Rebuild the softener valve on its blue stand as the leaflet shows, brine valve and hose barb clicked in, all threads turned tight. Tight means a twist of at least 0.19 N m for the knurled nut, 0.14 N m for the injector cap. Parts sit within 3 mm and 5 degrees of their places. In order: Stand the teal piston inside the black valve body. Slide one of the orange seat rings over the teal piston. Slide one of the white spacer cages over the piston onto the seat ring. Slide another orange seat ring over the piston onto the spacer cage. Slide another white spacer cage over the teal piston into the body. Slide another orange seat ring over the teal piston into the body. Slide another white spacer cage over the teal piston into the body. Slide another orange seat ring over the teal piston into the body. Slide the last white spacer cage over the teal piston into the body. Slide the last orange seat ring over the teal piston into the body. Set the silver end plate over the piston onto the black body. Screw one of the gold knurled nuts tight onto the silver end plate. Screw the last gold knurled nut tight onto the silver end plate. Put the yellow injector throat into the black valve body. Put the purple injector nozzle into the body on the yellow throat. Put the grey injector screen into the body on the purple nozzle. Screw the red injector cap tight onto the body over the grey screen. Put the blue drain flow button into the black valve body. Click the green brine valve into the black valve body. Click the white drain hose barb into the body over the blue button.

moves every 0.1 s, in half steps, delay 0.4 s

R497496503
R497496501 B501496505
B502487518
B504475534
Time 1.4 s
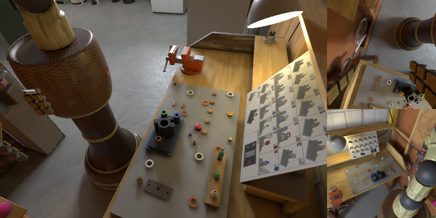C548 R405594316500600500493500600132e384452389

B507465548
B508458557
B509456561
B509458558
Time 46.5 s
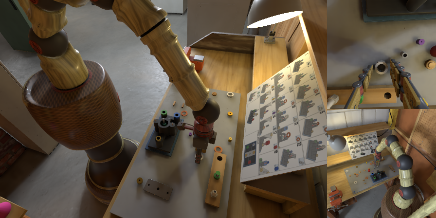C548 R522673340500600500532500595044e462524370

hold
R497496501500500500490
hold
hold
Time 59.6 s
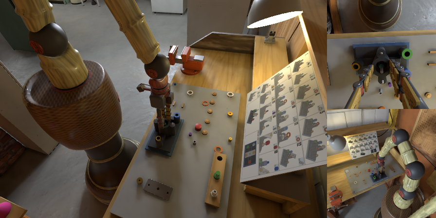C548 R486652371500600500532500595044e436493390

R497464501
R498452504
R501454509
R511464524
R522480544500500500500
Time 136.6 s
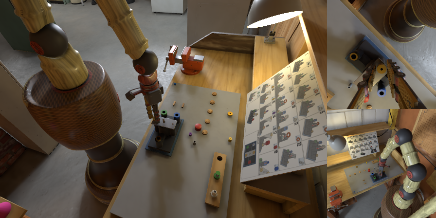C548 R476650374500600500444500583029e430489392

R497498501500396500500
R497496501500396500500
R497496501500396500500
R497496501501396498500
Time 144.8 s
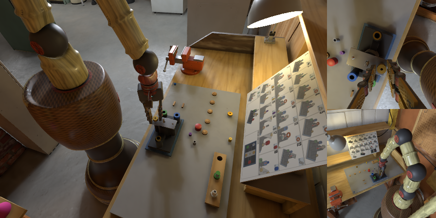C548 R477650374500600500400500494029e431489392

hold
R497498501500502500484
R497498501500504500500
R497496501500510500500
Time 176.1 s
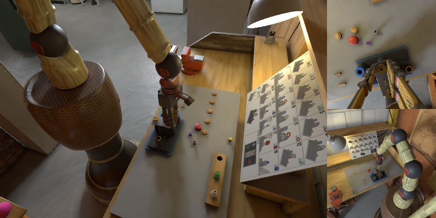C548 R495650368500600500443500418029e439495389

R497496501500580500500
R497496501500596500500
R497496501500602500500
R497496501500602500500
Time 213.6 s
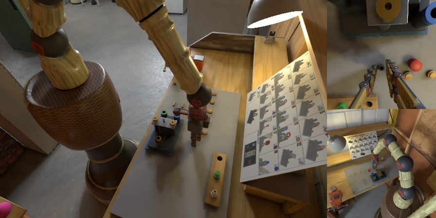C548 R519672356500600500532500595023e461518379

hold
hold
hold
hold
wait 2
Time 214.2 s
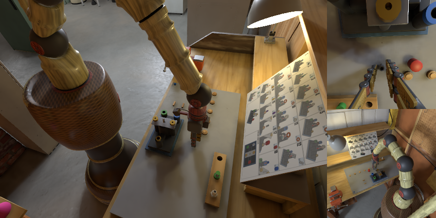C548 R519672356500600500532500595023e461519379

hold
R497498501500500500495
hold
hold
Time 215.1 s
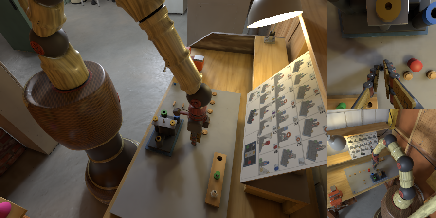C548 R519672356500600500532500595011e461519379

R494456499
R481432498
R463420500
R444416498
R424426496
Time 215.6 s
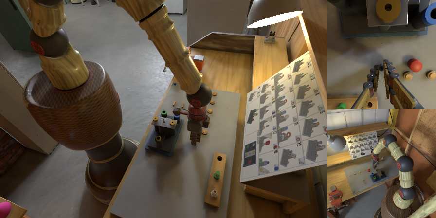C548 R519671357500600500532500595011e460518379

R407444493
R399462492
R399484492
R407500495
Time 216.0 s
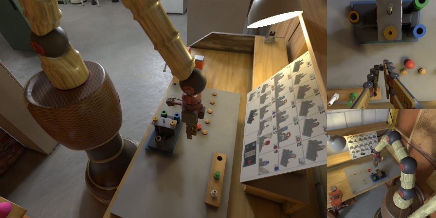C548 R512655356501600500532500595011e450505382

R425512496
R449514498
R472510499
hold
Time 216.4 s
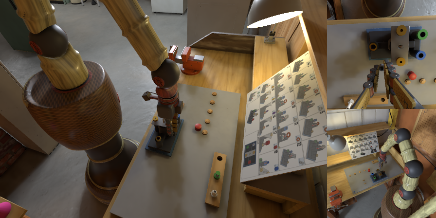C548 R491647354501600500532500595011e436494382

hold
R497496501
R497498501
R497504501
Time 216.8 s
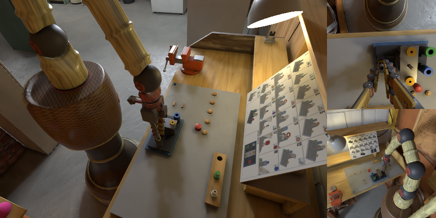C548 R480650353500600500532500595011e432493381

R497512501
R497514501
R497512501
R497506501
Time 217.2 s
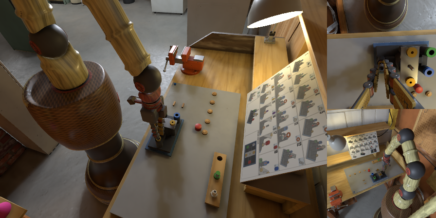C548 R480650353500600500532500595011e432493381

hold
hold
R497500501
R497504501
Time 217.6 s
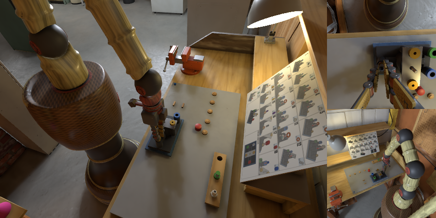C548 R480654353500600500532500595011e433495380

R497504501
hold
hold
hold
R497496501500500500513
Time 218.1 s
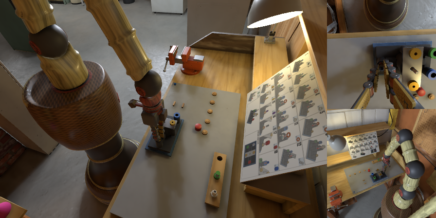C548 R480654353500600500532500595011e434496380

hold
hold
hold
hold
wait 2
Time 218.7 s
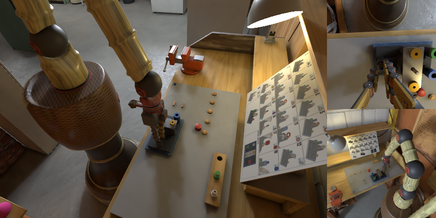C548 R480655353500600500532500595011e434496379

hold
R499482502500494500518
R503464503500484500500
R520448513501460498500
R542442524501436498500
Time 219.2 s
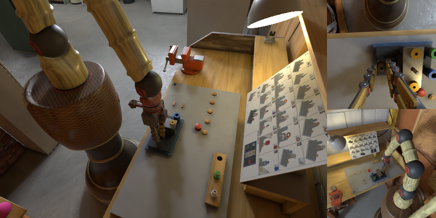C548 R480655353500600500532500595024e434496379

R565446536500418500500
R577456544500408500500
R584474547500406500500
R584490547500408500500
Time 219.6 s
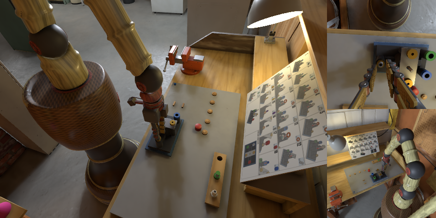C548 R482649354500600500518500598024e432492382

R578512546500412500500
R573530542501414498500
R564548538503412499500
R558562533501410498500
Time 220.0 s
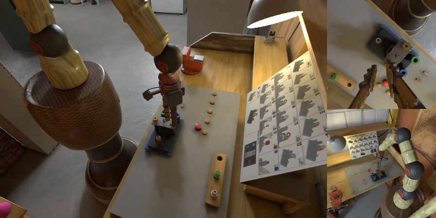C548 R498640363500600500453500588025e436491388

R549576528502412496500
R538578523502416496500
R525566517501430498500
R514548513501450498500
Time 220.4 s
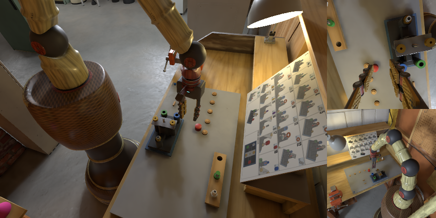C548 R515646372499600500408499540042e448499391

R504524506500474496500
hold
R496494498501500498500
hold
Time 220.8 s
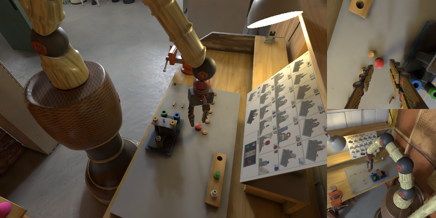C548 R524663377499600500402499479042e460512392

hold
R499498502
hold
R497504501
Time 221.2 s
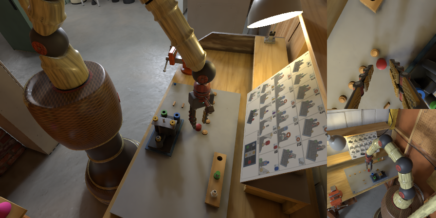C548 R525666378500600500405500468042e462514392

R498520499
R499530497
R499528497
R496516500
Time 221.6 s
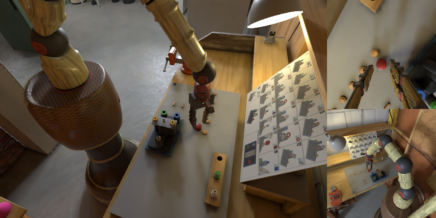C548 R525666378500600500405500468042e462514392

R497504503
hold
R497496501
hold
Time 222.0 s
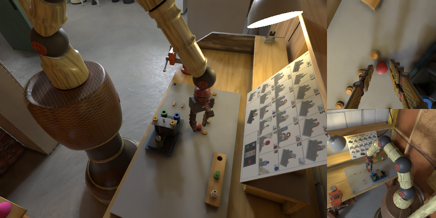C548 R526672378500600500405500468042e465519391

hold
R497496501500500500483
hold
hold
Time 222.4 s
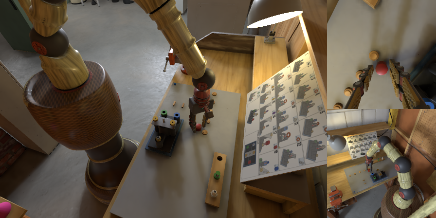C548 R525673378500600500405500468042e465519391

hold
hold
hold
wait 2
R497498501498500499493
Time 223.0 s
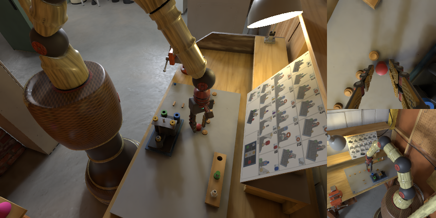C548 R525673378500600500405500468037e465519391

R497498501498500499504
R497498501500500500500
hold
hold
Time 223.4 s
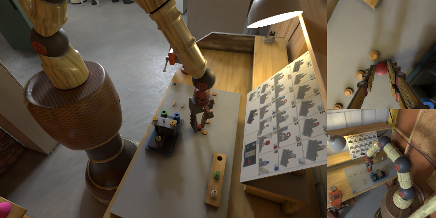C548 R525673378500600500405500468030e465519391

hold
hold
hold
R496480500500498500500
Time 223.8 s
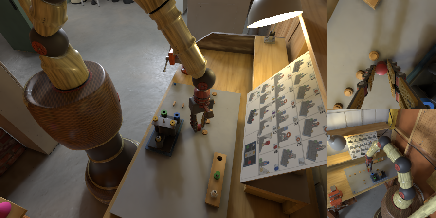C548 R526673378500600500405500468030e465519391

R494458499500494500500
R487430494500490500500
R474416489500488500500
R460410481500484500500
R445414472499482502500
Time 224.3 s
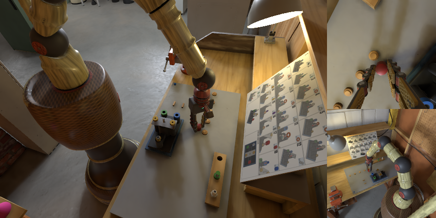C548 R525672378500600500405500468030e464518391

R434424465499482502500
R425436461499484502500
R419450456501484503500
R413464454501482503500
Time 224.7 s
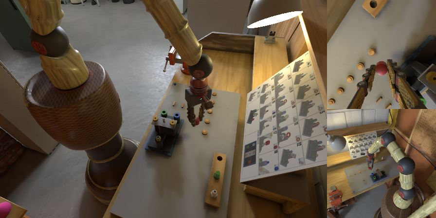C548 R522658376501600500408501461030e455506392

R412484456499482502500
R416502458499484502500
R423522461499486502500
R434534467499486502500
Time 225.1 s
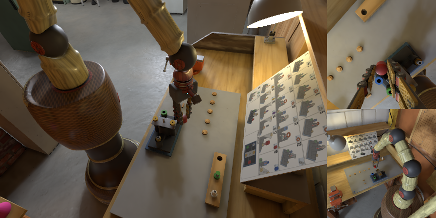C548 R505642367501600500415501447030e440493389

R449538476497488501500
R466532483497492501500
R482516492
R492502499500498500500
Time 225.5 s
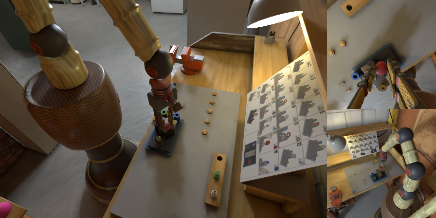C548 R487642357501600501422501437030e431490385

hold
hold
R497506501
R497516501
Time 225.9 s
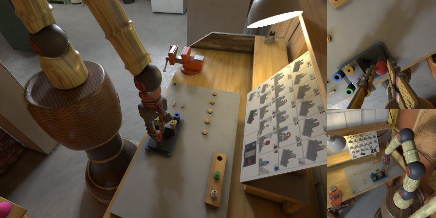C548 R480650353500600500426500433030e431493381

R497518501
R497514501
R497506503
hold
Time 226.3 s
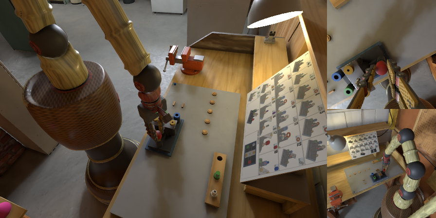C548 R480650353500600500427500432030e432493381

hold
R497500501500524500490
R497500501500550500500
R497500501498576499500
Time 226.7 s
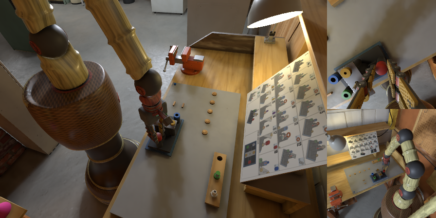C548 R480654353500600500427500432030e433495380

R497500501498596499500
R497500501500604500500
R497500501500606500500
R496500500500606500500
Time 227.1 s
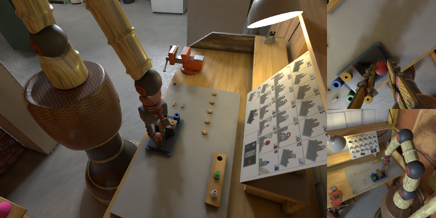C548 R480654353500600500416500446030e434495380

R496500500500606500500
R497500501500608500500
R497500501500608500500
R497500501500606500500
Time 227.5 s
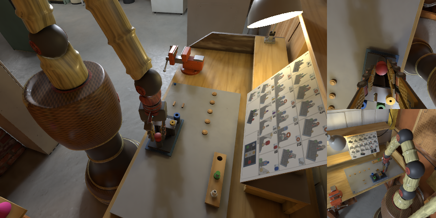C548 R480654353500600500402500518029e434495380

R496500500500606500500
R496500500500606500500
R496500500500606500500
R496500500500606500500
